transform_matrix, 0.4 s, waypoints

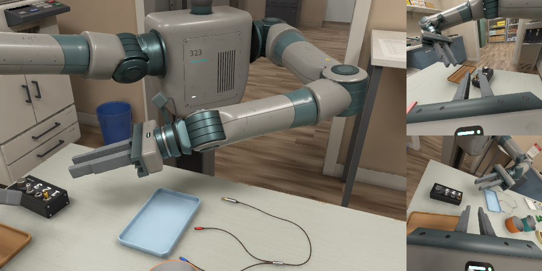R 436 -567 120, -19 79 -59, 81 46 36, 24. L 382 -442 113, -33 -91 -24, -94 34 1, 24. Camera 1017 -490 510, -78 40 -49, 46 89 0
right matrix: -0.555 0.810 -0.190 0.436 0.406 0.463 0.788 -0.567 0.726 0.360 -0.586 0.120; gripper: 0.024
left matrix: -0.078 -0.939 -0.334 0.382 -0.230 0.343 -0.911 -0.442 0.970 0.005 -0.243 0.113; gripper: 0.024

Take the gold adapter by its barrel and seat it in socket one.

done
